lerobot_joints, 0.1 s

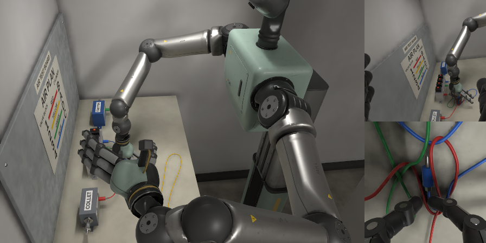R joints 78 21 -114 79 -54 -4 -21, 542 -97 914, 3 10 -99, -98 19 -1, 6, tips 0 -13 145, 23 102 129, 0 11 146, -23 103 129. L joints 27 79 2 93 -59 62 130, 511 360 1484, 28 -96 -10, -91 -23 -34, 126, tips 0 76 145, 23 -74 147, 0 -74 147, -23 -74 147. Torso joints 937. Base. Camera 472 839 1939, -15 -76 -63, -99 15 5
{"right_j1.pos": 77.8, "right_j2.pos": 20.6, "right_j3.pos": -114.5, "right_j4.pos": 78.5, "right_j5.pos": -53.8, "right_j6.pos": -4.2, "right_j7.pos": -20.7, "right_grip.pos": 4, "right_thumb_x.pos": 0.0, "right_thumb_y.pos": -12.6, "right_thumb_z.pos": 145.3, "right_index_x.pos": 23.0, "right_index_y.pos": 102.4, "right_index_z.pos": 128.9, "right_middle_x.pos": 0.0, "right_middle_y.pos": 10.7, "right_middle_z.pos": 146.4, "right_ring_x.pos": -23.0, "right_ring_y.pos": 102.6, "right_ring_z.pos": 129.1, "left_j1.pos": 27.4, "left_j2.pos": 79.2, "left_j3.pos": 2.3, "left_j4.pos": 93.3, "left_j5.pos": -59.4, "left_j6.pos": 62.3, "left_j7.pos": 130.4, "left_grip.pos": 100, "left_thumb_x.pos": 0.0, "left_thumb_y.pos": 75.7, "left_thumb_z.pos": 144.9, "left_index_x.pos": 23.0, "left_index_y.pos": -74.1, "left_index_z.pos": 146.5, "left_middle_x.pos": 0.0, "left_middle_y.pos": -74.1, "left_middle_z.pos": 146.5, "left_ring_x.pos": -23.0, "left_ring_y.pos": -74.1, "left_ring_z.pos": 146.5, "t1.pos": 937.2, "forward.pos": 0.0, "left.pos": 0.0, "turn_left.pos": 0.0}

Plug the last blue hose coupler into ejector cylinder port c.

{"right_j1.pos": 77.0, "right_j2.pos": 20.2, "right_j3.pos": -114.7, "right_j4.pos": 77.5, "right_j5.pos": -53.1, "right_j6.pos": -4.4, "right_j7.pos": -21.2, "right_grip.pos": 5, "right_thumb_x.pos": 0.0, "right_thumb_y.pos": -12.1, "right_thumb_z.pos": 144.9, "right_index_x.pos": 23.0, "right_index_y.pos": 102.8, "right_index_z.pos": 128.5, "right_middle_x.pos": 0.0, "right_middle_y.pos": 10.2, "right_middle_z.pos": 146.2, "right_ring_x.pos": -23.0, "right_ring_y.pos": 102.5, "right_ring_z.pos": 128.7, "left_j1.pos": 27.4, "left_j2.pos": 79.2, "left_j3.pos": 2.2, "left_j4.pos": 93.2, "left_j5.pos": -59.4, "left_j6.pos": 62.3, "left_j7.pos": 130.4, "left_grip.pos": 100, "left_thumb_x.pos": 0.0, "left_thumb_y.pos": 75.8, "left_thumb_z.pos": 144.9, "left_index_x.pos": 23.0, "left_index_y.pos": -74.1, "left_index_z.pos": 146.5, "left_middle_x.pos": 0.0, "left_middle_y.pos": -74.1, "left_middle_z.pos": 146.5, "left_ring_x.pos": -23.0, "left_ring_y.pos": -74.1, "left_ring_z.pos": 146.5, "t1.pos": 937.3, "forward.pos": 0.1, "left.pos": 0.0, "turn_left.pos": 0.0}
